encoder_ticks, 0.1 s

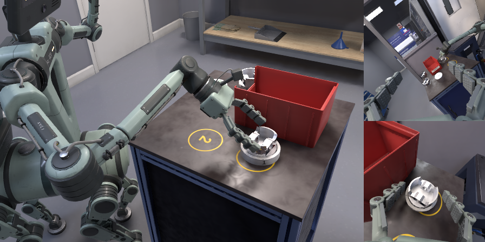R joints 79 64 -72 112 -139 85 73, 654 -384 62, 67 -37 -65, -48 -88 0, 98. L joints 37 62 18 135 -71 60 -16, 407 159 345, 55 -83 -7, -78 -48 -39, 116. Torso joints 231. Camera 396 -961 561, 10 80 -59, 98 -17 -7
2952,2780,1228,3317,467,3018,2878,98,2471,2758,2258,3589,1244,2731,1870,116,231

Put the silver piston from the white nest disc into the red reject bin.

2936,2779,1223,3307,450,2995,2883,98,2471,2758,2258,3589,1244,2731,1870,116,231
